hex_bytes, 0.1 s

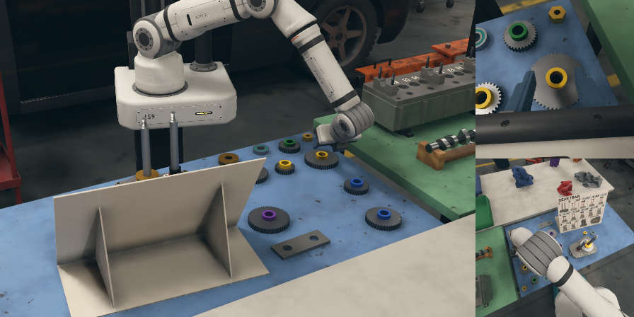R 255 835 1612, -19 67 71, 96 0 26, 47. Base. Camera 902, 1 48 88, 100 -2 0

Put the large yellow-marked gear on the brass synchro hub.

7DD80286D800800800917800800800
